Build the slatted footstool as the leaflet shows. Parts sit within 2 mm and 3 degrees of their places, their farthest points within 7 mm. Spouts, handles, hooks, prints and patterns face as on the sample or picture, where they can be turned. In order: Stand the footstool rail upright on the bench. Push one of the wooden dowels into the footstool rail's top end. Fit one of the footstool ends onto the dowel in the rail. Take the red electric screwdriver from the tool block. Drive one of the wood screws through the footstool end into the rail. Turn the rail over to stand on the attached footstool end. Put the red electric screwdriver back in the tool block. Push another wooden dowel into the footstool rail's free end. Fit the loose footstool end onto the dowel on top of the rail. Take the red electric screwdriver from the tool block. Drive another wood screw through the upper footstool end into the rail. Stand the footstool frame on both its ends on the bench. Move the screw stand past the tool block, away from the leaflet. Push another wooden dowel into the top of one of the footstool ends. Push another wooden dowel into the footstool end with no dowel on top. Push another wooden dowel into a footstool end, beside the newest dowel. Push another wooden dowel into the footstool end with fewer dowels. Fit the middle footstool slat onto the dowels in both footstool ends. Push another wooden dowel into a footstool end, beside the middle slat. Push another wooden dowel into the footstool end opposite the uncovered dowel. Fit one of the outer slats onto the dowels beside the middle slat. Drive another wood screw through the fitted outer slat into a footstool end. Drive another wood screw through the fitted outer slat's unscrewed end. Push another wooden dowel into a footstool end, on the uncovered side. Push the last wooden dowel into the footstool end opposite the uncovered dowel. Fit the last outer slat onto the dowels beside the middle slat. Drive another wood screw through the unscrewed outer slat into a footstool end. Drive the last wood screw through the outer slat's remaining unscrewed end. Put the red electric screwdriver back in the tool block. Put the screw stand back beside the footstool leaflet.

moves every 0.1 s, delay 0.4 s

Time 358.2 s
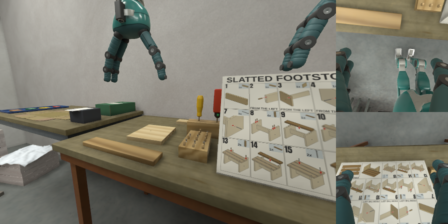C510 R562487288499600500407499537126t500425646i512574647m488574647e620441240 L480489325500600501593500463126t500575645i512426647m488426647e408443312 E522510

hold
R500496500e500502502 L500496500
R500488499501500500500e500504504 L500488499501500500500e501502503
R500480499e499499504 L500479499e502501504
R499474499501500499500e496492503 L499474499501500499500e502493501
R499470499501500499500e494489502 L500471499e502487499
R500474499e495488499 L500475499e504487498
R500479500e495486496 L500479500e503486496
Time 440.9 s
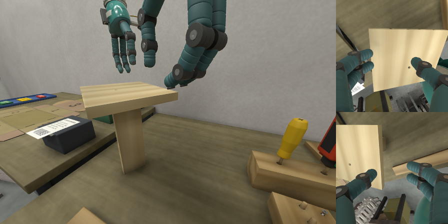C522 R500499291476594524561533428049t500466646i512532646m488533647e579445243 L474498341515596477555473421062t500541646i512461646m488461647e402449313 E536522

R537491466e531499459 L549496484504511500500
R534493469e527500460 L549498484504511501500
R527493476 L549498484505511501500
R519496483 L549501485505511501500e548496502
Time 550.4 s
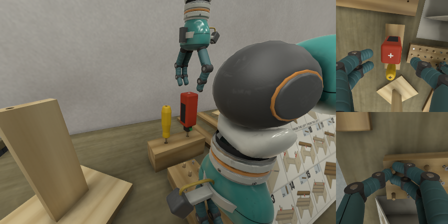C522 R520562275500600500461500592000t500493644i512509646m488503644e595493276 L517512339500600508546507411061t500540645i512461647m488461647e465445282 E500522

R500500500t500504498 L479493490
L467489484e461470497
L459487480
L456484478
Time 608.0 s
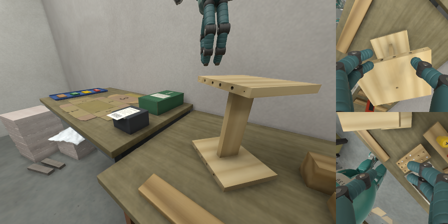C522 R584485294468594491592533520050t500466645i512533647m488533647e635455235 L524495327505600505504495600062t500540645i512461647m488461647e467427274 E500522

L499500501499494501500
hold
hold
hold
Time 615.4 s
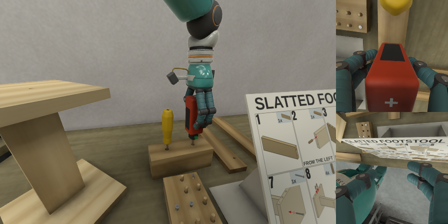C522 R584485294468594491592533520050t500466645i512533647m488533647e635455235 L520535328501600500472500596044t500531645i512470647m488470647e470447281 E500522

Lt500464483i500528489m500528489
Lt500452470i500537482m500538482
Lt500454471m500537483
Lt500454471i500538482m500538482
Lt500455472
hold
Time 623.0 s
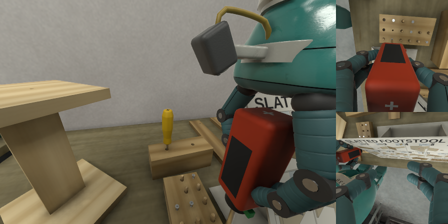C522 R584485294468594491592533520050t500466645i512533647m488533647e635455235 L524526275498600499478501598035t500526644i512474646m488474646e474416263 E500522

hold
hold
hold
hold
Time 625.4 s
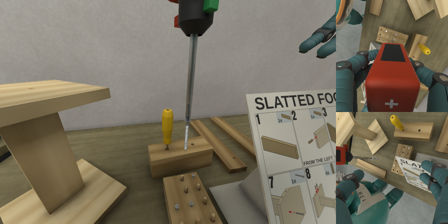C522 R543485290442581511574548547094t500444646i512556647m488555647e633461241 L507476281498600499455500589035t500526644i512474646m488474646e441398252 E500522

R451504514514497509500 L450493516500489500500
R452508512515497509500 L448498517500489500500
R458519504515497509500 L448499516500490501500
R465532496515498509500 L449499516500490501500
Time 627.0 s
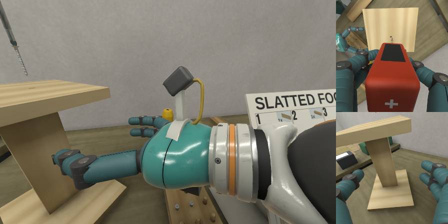C522 R478527286411514544546513588094t500444646i512556647m488555647e601533240 L444455301499600497416500554035t500526644i512474646m488474646e399408245 E500522

R463502519
R473500515
R485500508
hold
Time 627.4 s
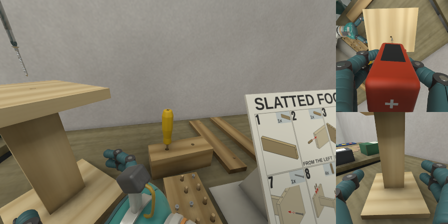C522 R467541282412501547547502588094t500444646i512556647m488555647e584548224 L444455300498600497416500554035t500526644i512474646m488474646e400408245 E500522

L500499500
hold
R500500501
R497499503
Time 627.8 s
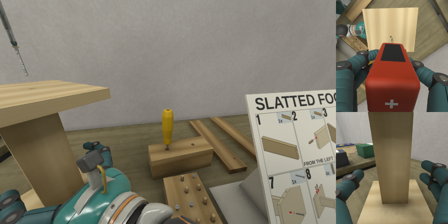C522 R452542289412499548548500588094t500444646i512556647m488555647e572549230 L444455301498600497416500554035t500526644i512474646m488474646e400408244 E500522

R493498506501500501500
R489499508
R486499509
R487499507500500501500
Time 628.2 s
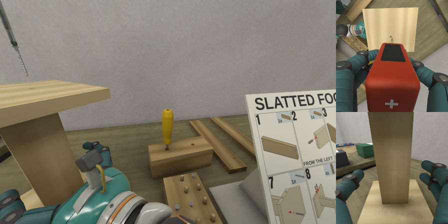C522 R452542289412500548548501588094t500444646i512556647m488555647e572549230 L444455301498600497416500554035t500526644i512474646m488474646e400408245 E500522

R489499505
R492500504
R495499503
hold
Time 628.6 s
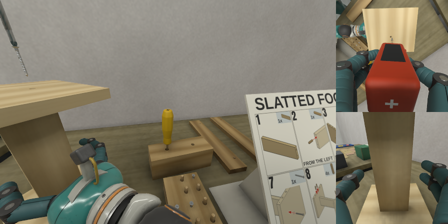C522 R448541292412498548548500588094t500444646i512556647m488555647e567548232 L444455301498600497416500554035t500526644i512474646m488474646e400408245 E500522

hold
hold
hold
Rt500504500i500496500m500497500
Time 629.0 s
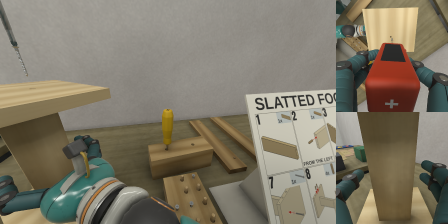C522 R444541294412498548548501588094t500444646i512556647m488555647e563548234 L444455301498600497416500554035t500526644i512474646m488474646e400408245 E500522

Rt500512500i500488500m500489500
hold
Ri500488500m500489500
Rt500504500i500488500m500489500
Rt500503500i500489500m500488500
R499500500t500505500i500501500m500495500
Rt500504500i500494499m500494499
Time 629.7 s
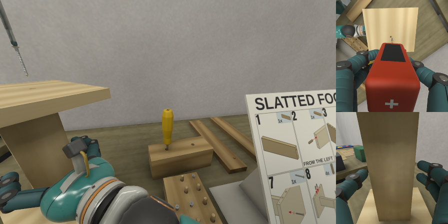C522 R444541294412498548548501588077t500453646i512547647m488548647e563548234 L444455301498600497416500554035t500526644i512474646m488474646e400408245 E500522

Rt500526495i500479496m500480496
R500500500t500544485i500463489m500464489
Rt500549481i500460487m500460487
Rt500552478i500456485m500457485
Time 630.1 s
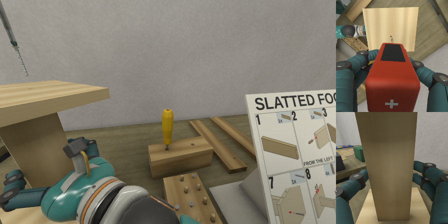C522 R444541295412498548548501588067t500455646i512539647m488539647e563548234 L444455301498600497416500554035t500526644i512474646m488474646e400408245 E500522

Rt500551478
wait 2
L500501499t500456476i500540479m500539481
L500504498
L500506497
L501506497
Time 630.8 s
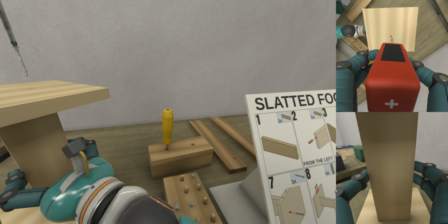C522 R444541294412498548548501588062t500458645i512538646m488538646e563548234 L444455301498600497416500554035t500526644i512474646m488474646e400408245 E500522

L501504497
L500502498500500499500
hold
L500500500
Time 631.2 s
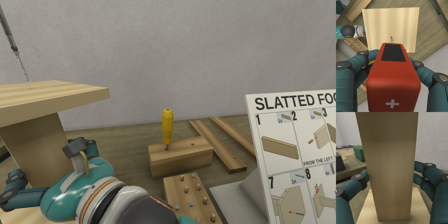C522 R444541295412498548548501588062t500458645i512538646m488538646e563548234 L444457300498600497416500554035t500526644i512475646m488474646e399408244 E500522

hold
hold
L500499500
L499500500
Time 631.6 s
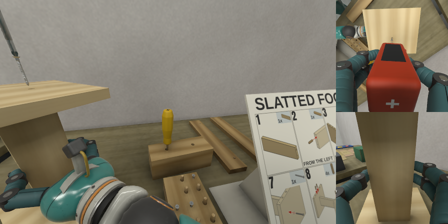C522 R444541295412498548548501588062t500458645i512538646m488538646e563548234 L444459299499600497416501554035t500526644i512475646m488474646e398409244 E500522

L499502500
L499503500
L500503500
L500502499
L500501499
hold
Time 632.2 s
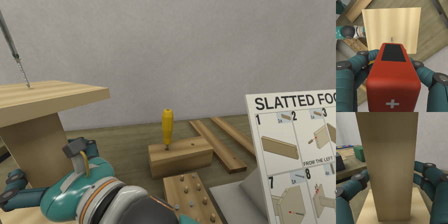C522 R444541295412498548548501588062t500458645i512538646m488538646e563548234 L444460299499600497416501554035t500526644i512475646m488474646e397409244 E500522

hold
L500503500
L500506500
L500507500
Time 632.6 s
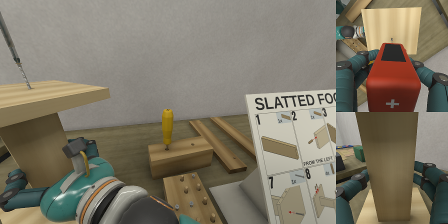C522 R444541295412498548548501588062t500458645i512538646m488538646e563548234 L444461299499600497416501554035t500526644i512475646m488474646e397410244 E500522

L500505500
L500504500
L500503500
hold
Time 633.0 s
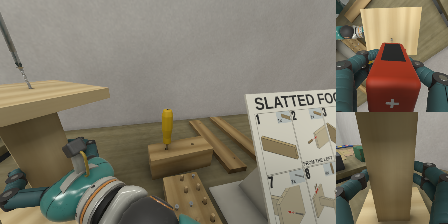C522 R444541295412498548548501588062t500458645i512538646m488538646e563548234 L444463299499600497416501554035t500526644i512475646m488474646e397410244 E500522

hold
hold
L500500500
L500502500
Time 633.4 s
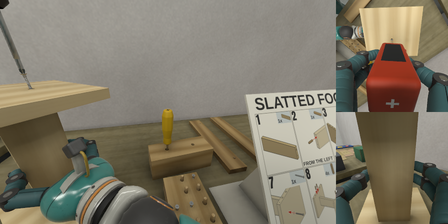C522 R444541295412498548548501588062t500458645i512538646m488538646e563548234 L444465299499600497416501554035t500526644i512475646m488474646e396411244 E500522

L500504500
L500506500
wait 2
L499505500
hold
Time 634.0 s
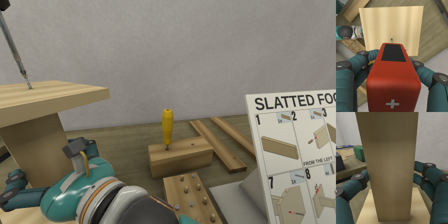C522 R444541295412498548548501588062t500458645i512538646m488538646e563548234 L444465299499600498416501554035t500526644i512475646m488474646e396411245 E500522

hold
hold
hold
hold
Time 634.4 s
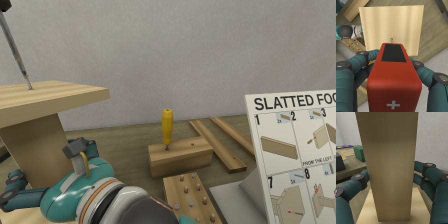C522 R444541294412498548548501588062t500458645i512538646m488538646e563548234 L444466299500600498416501554035t500526644i512475646m488474646e396411245 E500522

hold
L499507500
L499510500
L499511500
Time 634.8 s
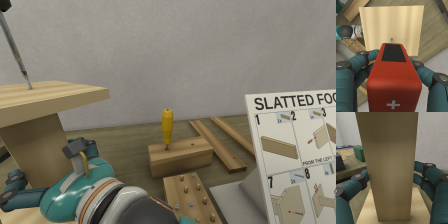C522 R444541294412498548548501588062t500458645i512538646m488538646e563548234 L444466299500600498416501554035t500526644i512475646m488474646e396411245 E500522

L499512500t500454472i500537483m500537483
hold
L498513500
hold
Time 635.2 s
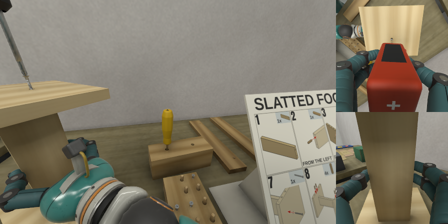C522 R444541295412498548548501588062t500458645i512538646m488538646e562548234 L444466299500600498416501554035t500526644i512475646m488475646e396411245 E500522

hold
hold
hold
L498512500
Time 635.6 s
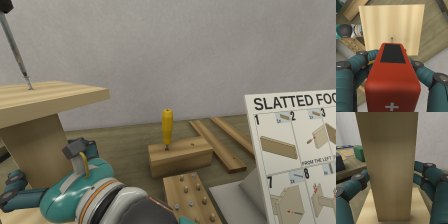C522 R444541294412498548548501588062t500458645i512538646m488538646e562548234 L444466300500600498416501554034t500525644i512474646m488474646e396411245 E500522

hold
hold
hold
hold
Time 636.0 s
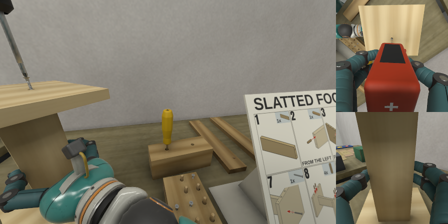C522 R444541294412498548548501588062t500458645i512538646m488538646e562548234 L444466300500600498416501554034t500525644i512474646m488474646e396411245 E500522

L498511499
hold
L498512500
L498514500
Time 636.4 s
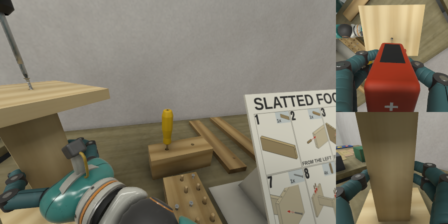C522 R444541294412498548548501588062t500458645i512538646m488538646e562548233 L444467300500600498416501554034t500525644i512474646m488474646e396411245 E500522

L498515500
L498515500
L498516500
L498516500
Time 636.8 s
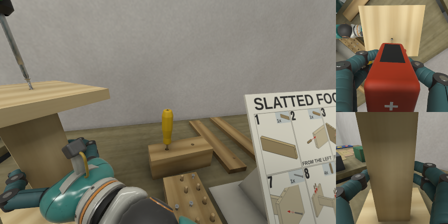C522 R444541295412498548548501588062t500458645i512538646m488538646e562548233 L444467299500600498416501554034t500525644i512474646m488474646e395412245 E500522

L497516500
L497516500
L497516500
L497516501
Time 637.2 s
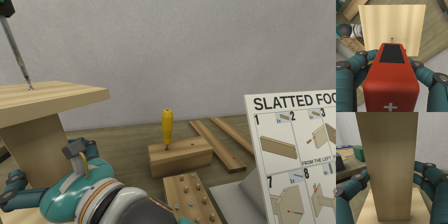C522 R444541295413498548548501588062t500458645i512538646m488538646e562548233 L445467299500600499416501554034t500525644i512473646m488473646e395412245 E500522

L497516501
L497516500
L497517500
hold
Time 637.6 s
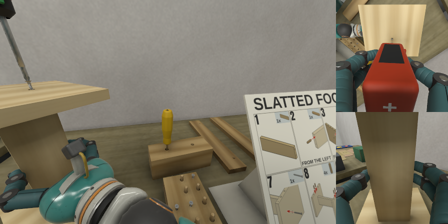C522 R444541295413498548548501587062t500458645i512538646m488538646e562548233 L445468299500600499416501554034t500525643i512473646m488473646e395412245 E500522

hold
hold
L497517500
hold
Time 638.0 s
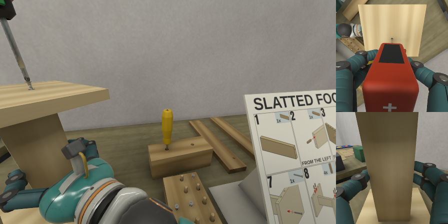C522 R444541295413498549549501587062t500458645i512538646m488538646e562548233 L444468299500600499416501553034t500525643i512473646m488473646e395412245 E500522

hold
hold
L497517500
hold
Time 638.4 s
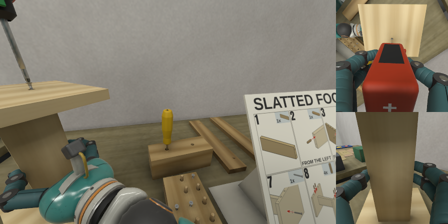C522 R444541295413498549549501587062t500458645i512538646m488538646e562548233 L445469300500600499415501553034t500525643i512473646m488473646e395412245 E500522

L497517500
hold
hold
L497517500
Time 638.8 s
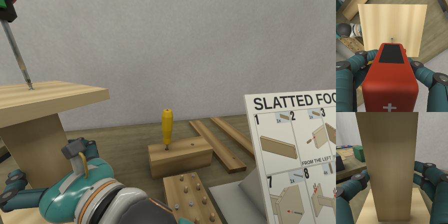C522 R444541295413498549549501587062t500458645i512538646m488538646e562548233 L445469299500600499415501553034t500525643i512473646m488473646e395412245 E500522

hold
L497517500
L497517501
hold
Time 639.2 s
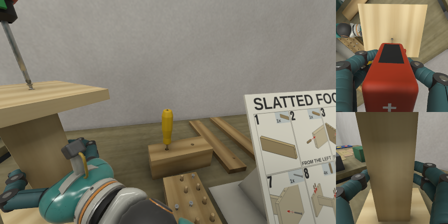C522 R444541295413498549549501587062t500458645i512538646m488538646e562548233 L445469299500600499415501553034t500525643i512473646m488473646e395412245 E500522

L497517500
L497517500
L497517500
hold
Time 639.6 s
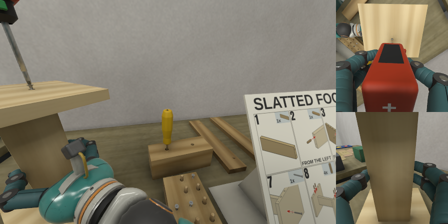C522 R444541295413498549549501587062t500458645i512538646m488538646e562548233 L445469299500600499415501553034t500525643i512473646m488473646e395412245 E500522

L497518500
hold
hold
hold
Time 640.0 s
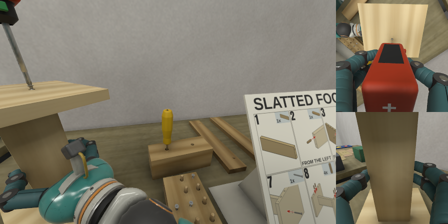C522 R444541295413498549549501587062t500458645i512538646m488538646e562548233 L445470299500600499415501553034t500525643i512473646m488473646e395412246 E500522

hold
hold
L497517500
L497518500
